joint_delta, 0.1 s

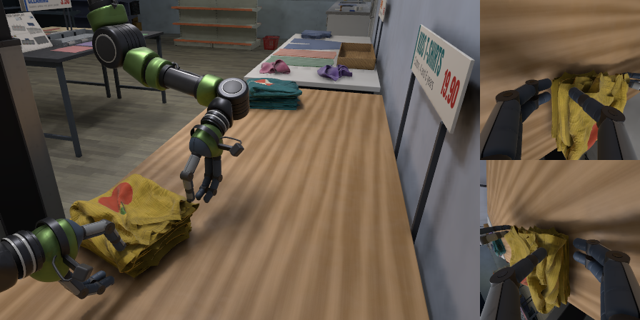R joints 15 20 44 79 -99 60, 531 -134 73, 5 69 -72, 1 -72 -69, 40, tips 0 -29 146, 12 28 147, -12 28 147. L joints 5 13 68 65 -89 77, 541 99 87, 4 -42 -90, -3 -91 42, 26, tips 0 22 145, 12 -21 146, -12 -21 146. Torso joints 768. Base. Camera 965 -415 504, -47 76 -45, 85 53 0

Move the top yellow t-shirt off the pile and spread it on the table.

R492513462500512477501t500500500i500500500m500500500 L495503482501511488501t500500500i500500500m500500500 B500500500
